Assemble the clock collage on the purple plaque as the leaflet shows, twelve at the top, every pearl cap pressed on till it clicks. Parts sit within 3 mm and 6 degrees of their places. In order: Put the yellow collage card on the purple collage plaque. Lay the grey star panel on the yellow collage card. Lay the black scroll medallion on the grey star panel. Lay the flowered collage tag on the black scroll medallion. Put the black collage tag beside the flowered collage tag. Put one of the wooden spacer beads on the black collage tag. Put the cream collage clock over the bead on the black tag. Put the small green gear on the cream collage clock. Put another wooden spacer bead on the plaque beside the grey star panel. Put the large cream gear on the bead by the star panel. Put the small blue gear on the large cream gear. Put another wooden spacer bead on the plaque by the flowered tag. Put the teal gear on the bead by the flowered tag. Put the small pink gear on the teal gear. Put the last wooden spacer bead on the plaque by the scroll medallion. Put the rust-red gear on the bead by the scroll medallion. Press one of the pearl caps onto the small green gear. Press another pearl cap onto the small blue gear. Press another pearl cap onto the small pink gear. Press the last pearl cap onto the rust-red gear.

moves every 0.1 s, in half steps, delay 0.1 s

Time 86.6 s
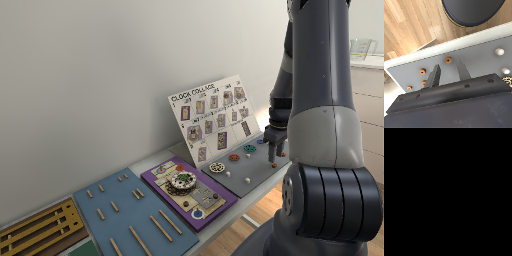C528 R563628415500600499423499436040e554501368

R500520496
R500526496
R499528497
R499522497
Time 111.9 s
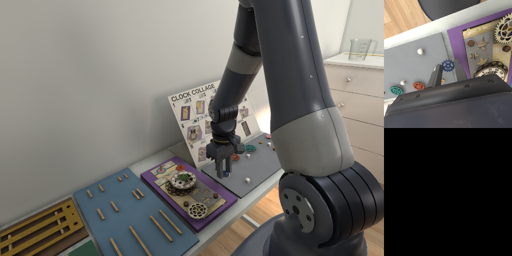C528 R509625385502600500423501436031e525491351

R433498411
R434500414
R440502420
R458506441
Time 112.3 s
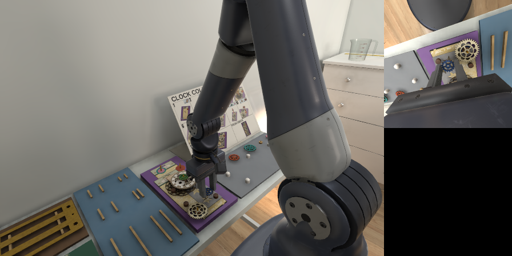C528 R496625368502600500423501436031e517490341

R473508466
R487506486
R498502496499500502500
hold
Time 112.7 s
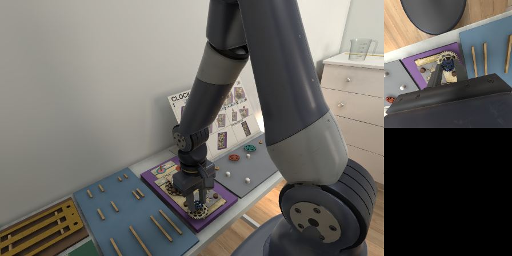C528 R491626361501600500423501436031e515490340

hold
hold
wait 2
R501500503
hold
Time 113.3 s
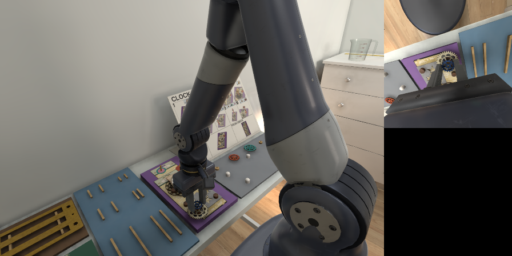C528 R491626362501600499423500436031e515490340

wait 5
R503502499
R504506498
R503508499
R502508501
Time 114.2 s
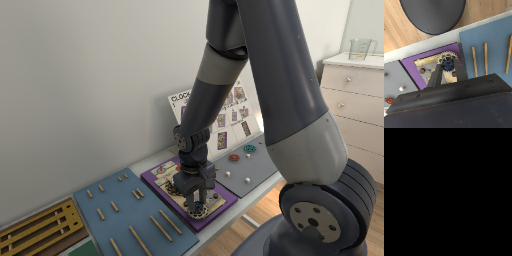C528 R491627362501600499423500436031e514491341

R502510501
R501510498
R500510500
R502508501
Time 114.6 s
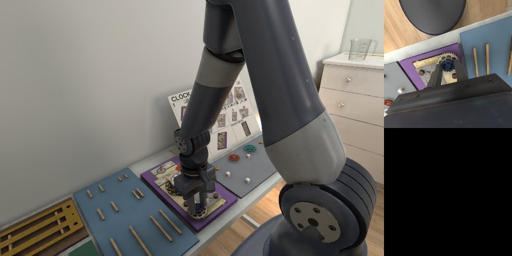C528 R491629362501600499423500436031e512492343

R502506501
hold
hold
hold
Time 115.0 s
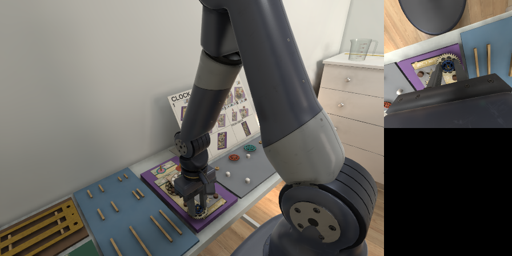C528 R491631362501600499423500436031e511493343

R502500501500500500511
hold
hold
hold
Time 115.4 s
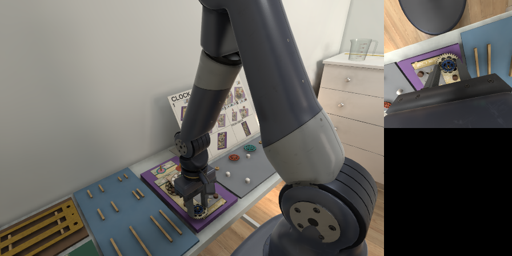C528 R492631362501600499423500436042e511493344

hold
hold
R501492498
R503478499
R514466512
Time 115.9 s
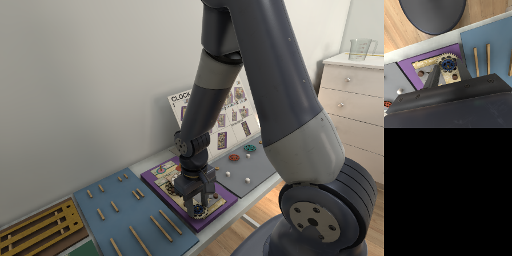C528 R492628362501600499423500436042e513491342

R532462529
R550472549
R566490565
R574504572
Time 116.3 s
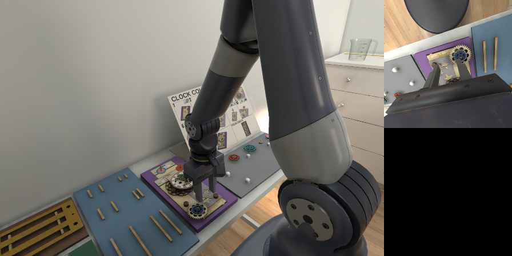C528 R504623374500600499423499436042e523489343

R578508577
R578506577
R581506576
R581506576
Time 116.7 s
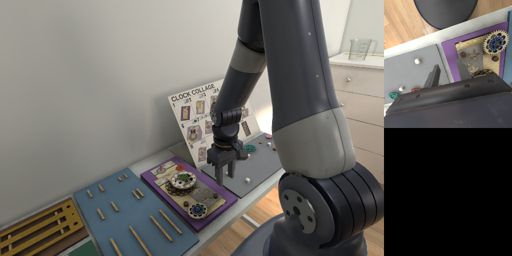C528 R518624388500600499423499436042e531491352

R579506575
R577506574
R578506577
R576506573
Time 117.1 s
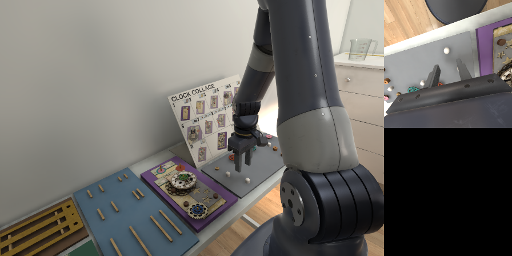C528 R535625405500600499423499436042e539495362

R576506573
R576506573
R577506574
R576506573
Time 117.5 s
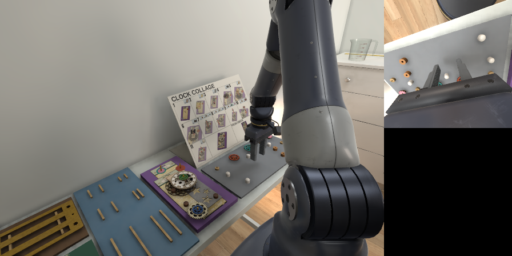C528 R552627421500600499423499436042e548502371

R574506572
R574506572
R571504570
R558504556
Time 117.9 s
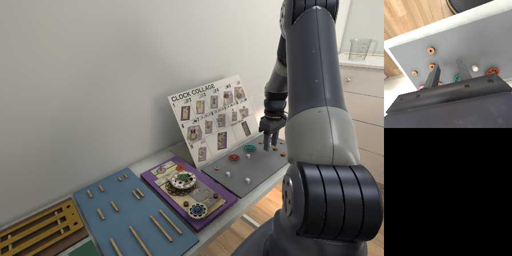C528 R568628437500600499423499436042e557511379

R540502539
R521500519
R508500507
hold
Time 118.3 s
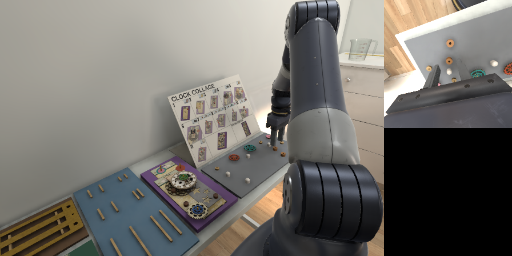C528 R574629443500600499423499436042e560515382

hold
hold
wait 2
R498498496
hold
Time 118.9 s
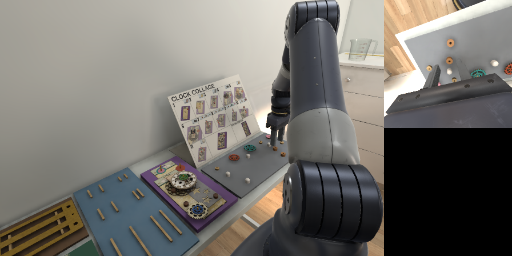C528 R574628443500600499423500436042e560515382

hold
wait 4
R499506497500500500488
R496516495
R496524495
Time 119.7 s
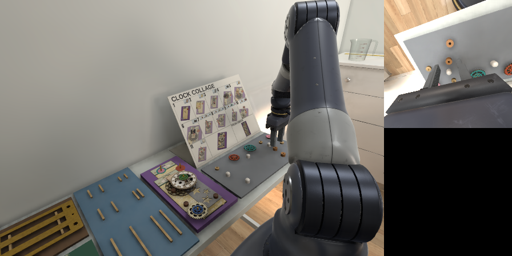C528 R573630442500600499423499436034e560515382

R499524497
R501520498
R499514497
hold
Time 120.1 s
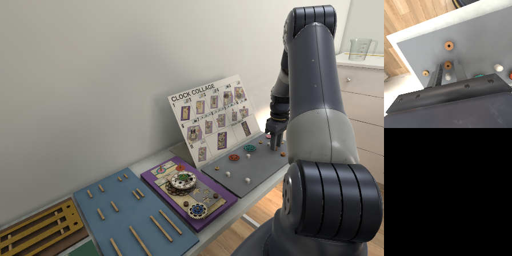C528 R573635442500600499423499436030e560518384

hold
R500498500
hold
R500500500501500498470
hold
R499498497500500500500
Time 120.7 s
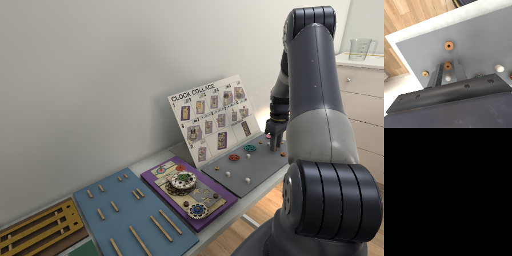C528 R573635442501600499423500436026e560518384

hold
hold
hold
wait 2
R498484499
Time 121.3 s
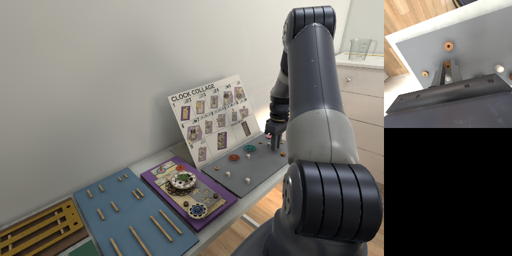C528 R573635442501600499423500436017e560518384

R491468495
R466462478
R439466461
R418478451
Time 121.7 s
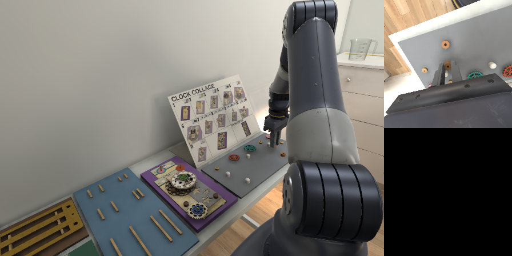C528 R566628438501600500423500436017e555511379

R407490445
R402496442
R404496443
R403496440
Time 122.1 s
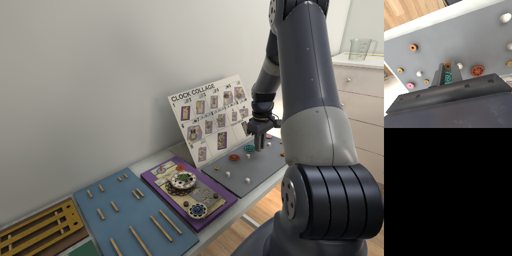C528 R545627426501600500423501436017e544503373

R405494441
R403494445
R397496446
R397498455
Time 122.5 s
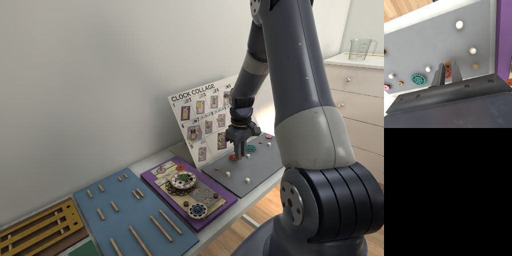C528 R523626414501600500423501436017e533499366

R395496463
R390496474
R387496484
R386498497
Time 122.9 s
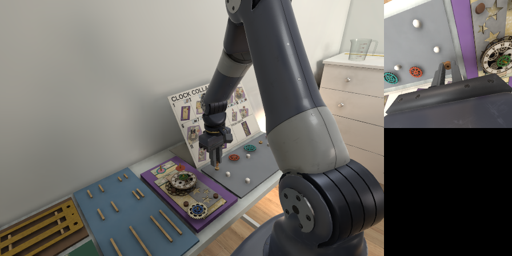C528 R499625407502600499423501436017e520500363

R388498507
R392500517
R391498521
R392498524
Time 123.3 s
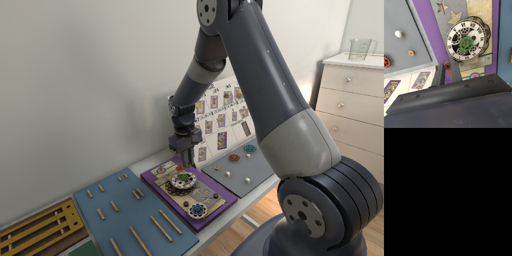C528 R478625410502600499423501436017e507506364

R403498521501500503500
R429498515
R456498509
R479498504
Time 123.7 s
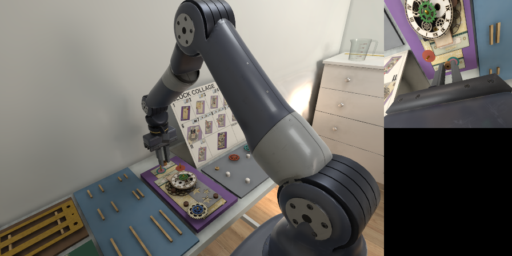C528 R458625414501600499423500436017e499512366

hold
hold
hold
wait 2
R504498500
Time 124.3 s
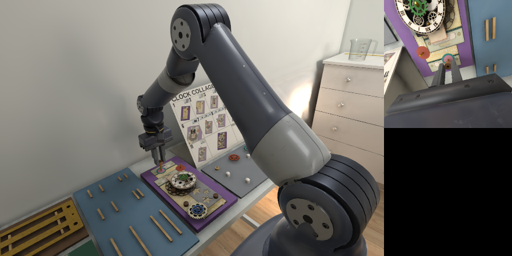C528 R457625415501600499423500436017e499513366

hold
hold
R503498499
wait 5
R500500500
R498502499
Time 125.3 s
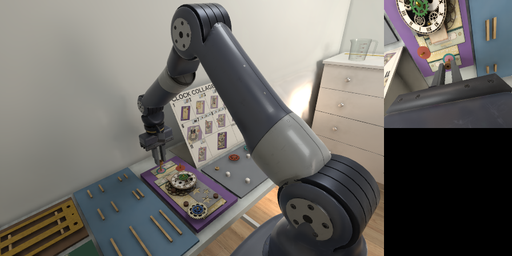C528 R458625415501600499423500436017e499513366

R498506499
R499508497
R501508498
R503510499
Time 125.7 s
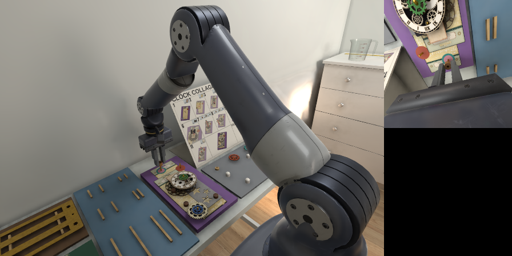C528 R457627415501600499423500436017e498514366

R503514499
R503518499
R503520499
R503520499
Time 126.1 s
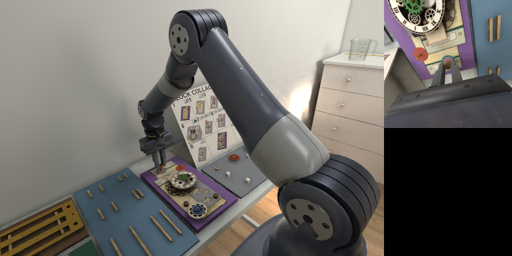C528 R457630415501600499423500436017e497516368

R503514499
R503506499
R503502499
hold
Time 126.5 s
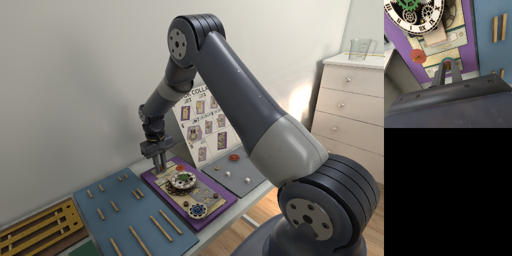C528 R457633415500600500423500436017e497517368

hold
R501500498500500500540
R501500498500500500540
R503500499500500500540
R503498499500500500540
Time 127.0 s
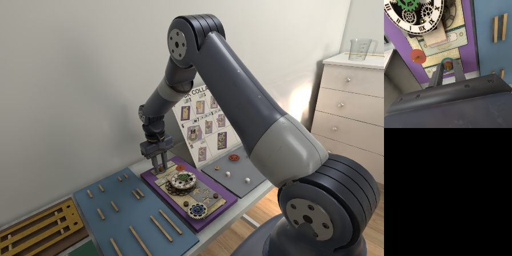C528 R457633415501600499423500436036e497517368

hold
hold
hold
hold
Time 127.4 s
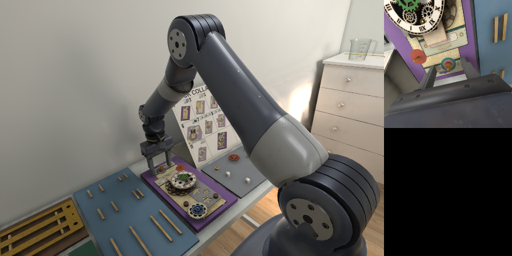C528 R457633415501600499423500436067e497517368

hold
hold
R501490498
R501476498
R503454499
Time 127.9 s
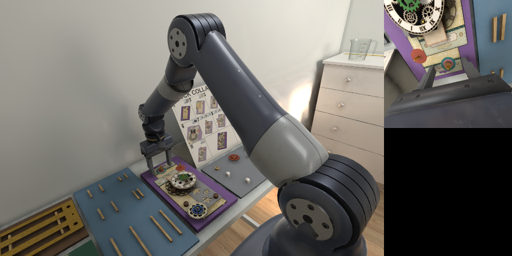C528 R457631415501600499423500436067e497516368

R505432499
R521430496
R549444491
R576468488
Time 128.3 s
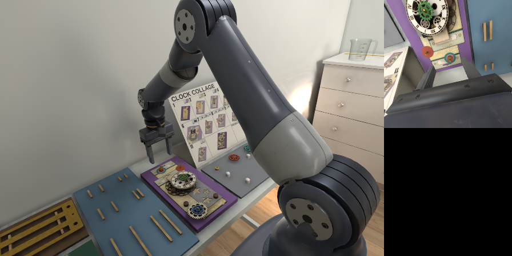C528 R464616413500600500423500436067e504507363

R596486485
R607496485
R610498484
R609498491
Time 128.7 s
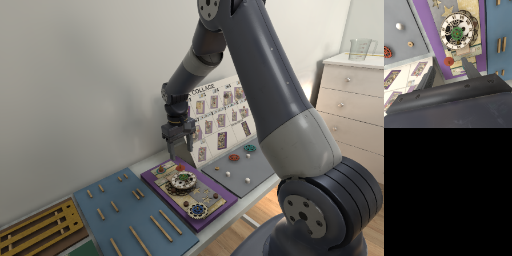C528 R485616410500600499423500436067e516499359

R606498503
R607498517
R608498529
R598498542
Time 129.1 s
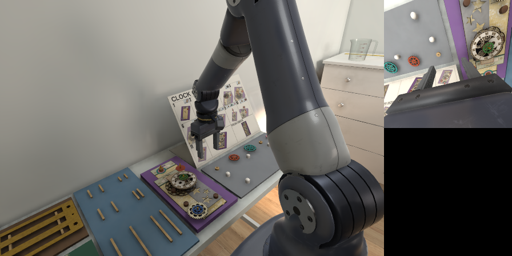C528 R511615415500600499423499436067e527496360

R594500553
R588500564
R583500568
R580500573
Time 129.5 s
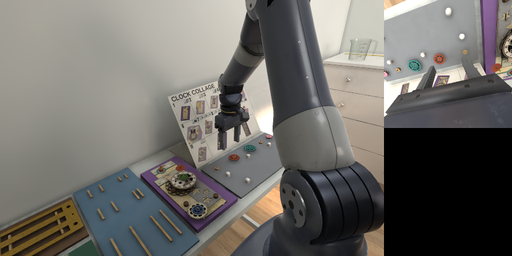C528 R530615429500600499423499436067e536499367

R582500574
R578504570
R568512562
R551526548
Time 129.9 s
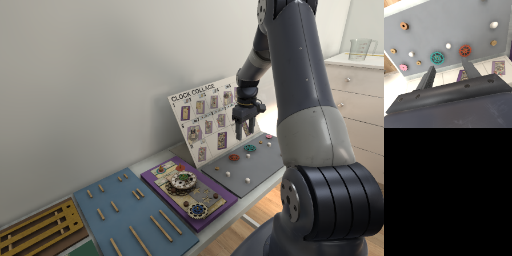C528 R544617442500600499423499436067e544507377

R529542526
R513548510
R504542500
R499528497
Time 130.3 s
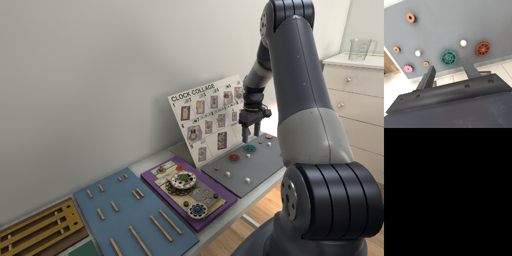C528 R548627446500600499423500436067e546514383

hold
hold
R500498500
hold
hold
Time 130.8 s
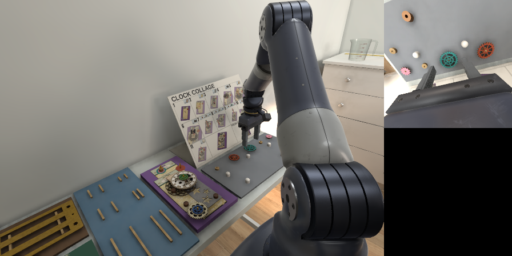C528 R548628446500600499423500436067e546514383

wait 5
R498498496
hold
hold
hold
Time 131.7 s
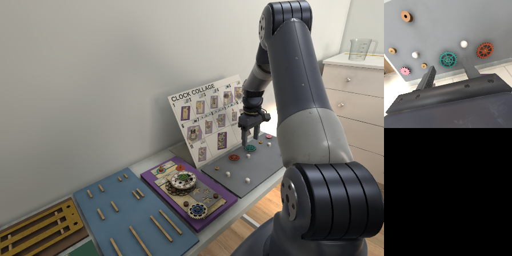C528 R548628446500600499423500436067e546514383

R499510497
R499520495
R499526495
R499528497
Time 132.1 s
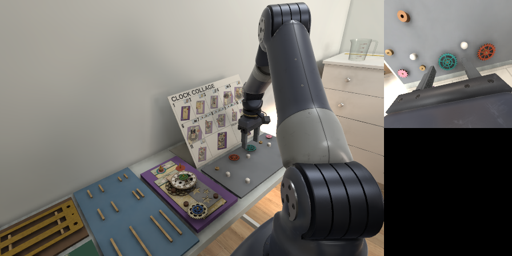C528 R547632445500600499423500436067e546516385

R499522497
R501514498
hold
hold
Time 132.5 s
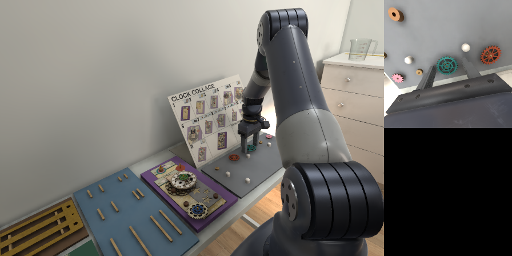C528 R547635445500600499423500436067e546518386

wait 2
R499498497500500500460
R499500497500500500460
R500500500500500500460
R500498500500500500460
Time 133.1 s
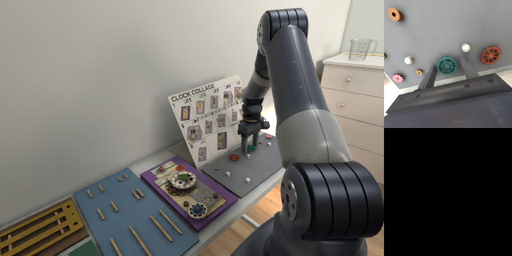C528 R547636445500600499423500436053e546518386

R499498497500500500460
R499498497501500498490
R501498498500500500490
R501498498500500500490
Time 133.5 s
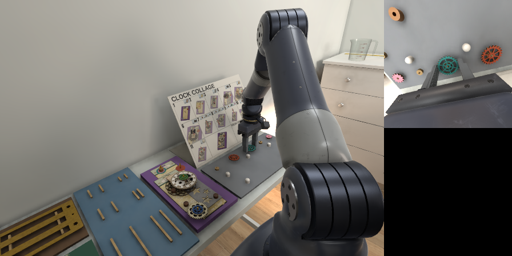C528 R547635445501600500423500436049e546518386

hold
hold
hold
hold
R500484500
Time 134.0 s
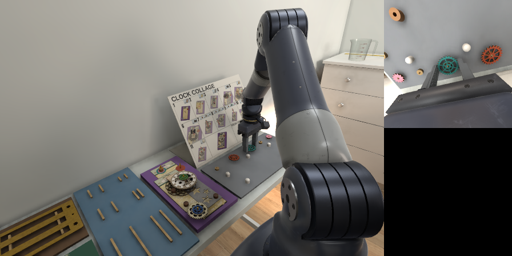C528 R547635445501600499423500436049e546518386

R499466497
R496444495
R489434487
R469446469
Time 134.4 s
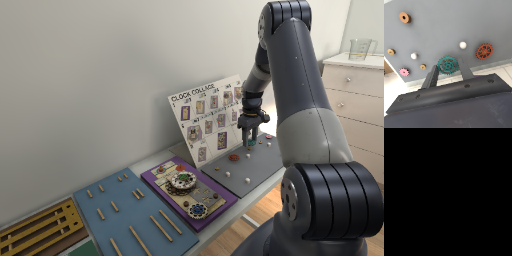C528 R545623443501600500423501436049e545511381

R448468450
R430484437
R424494431
R422498428
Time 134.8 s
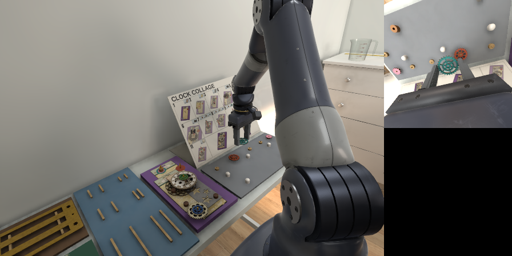C528 R530620430501600500423501436049e538503372

R422500428
R420500431
R414498437
R408498448
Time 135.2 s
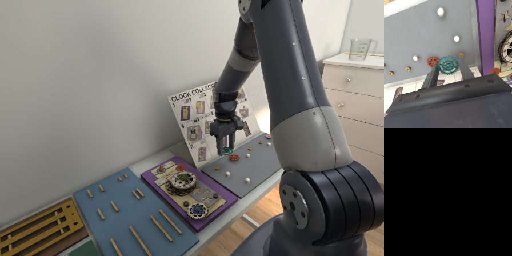C528 R514620417502600500423501436049e529498364

R403500456
R399500470
R399500484
R395500495
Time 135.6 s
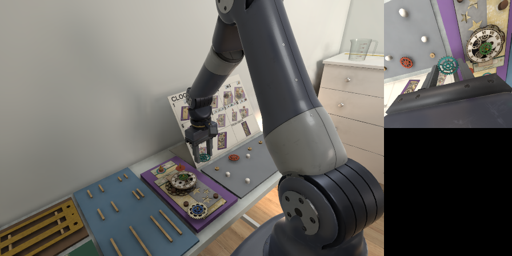C528 R489620410502600500423501436049e518499361

R397500508
R394500513
R397502515
R406508516501500503500
